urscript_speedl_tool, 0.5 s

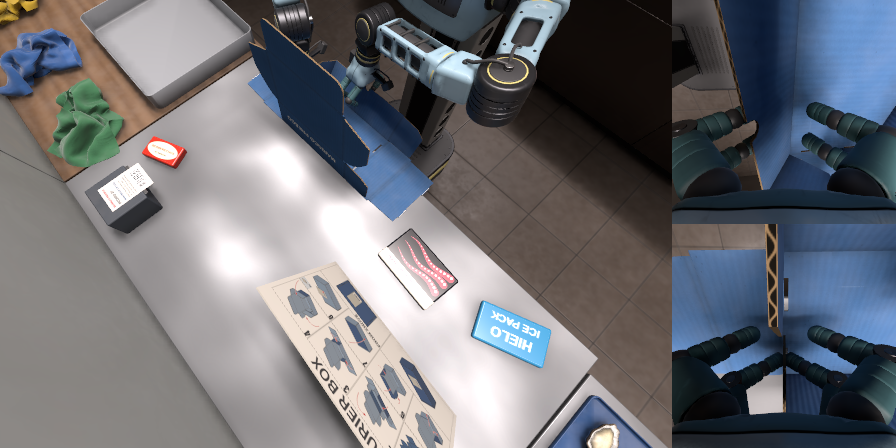R -108 724 621, -1 100 -1, 68 0 -73, 42, tips 19 -29 113, 19 29 113, -19 7 120, -19 -7 120. L 44 717 604, -13 99 -2, -73 -11 -68, 38, tips 19 28 113, 19 -27 113, -19 -27 113, -19 27 113. Base. Camera 1577, -2 95 31, 100 2 0

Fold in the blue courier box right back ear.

speedl(in_tool([0.000, 0.000, 0.000, 0.00, 0.00, 0.00]), a=5) # right
rq_move(161) # right
set_thumb([0.000, 0.000, 0.000]) # right
set_index([0.000, 0.000, 0.000]) # right
set_middle([0.000, 0.000, 0.000]) # right
set_ring([0.000, 0.000, 0.000]) # right
speedl(in_tool([-0.002, 0.050, -0.014, 0.12, -0.04, -0.01]), a=5) # left
rq_move(162) # left
set_thumb([0.000, 0.000, 0.000]) # left
set_index([0.000, 0.000, 0.000]) # left
set_middle([0.000, 0.000, 0.000]) # left
set_ring([0.000, 0.000, 0.000]) # left
set_base([0.000, 0.000, 0.000])
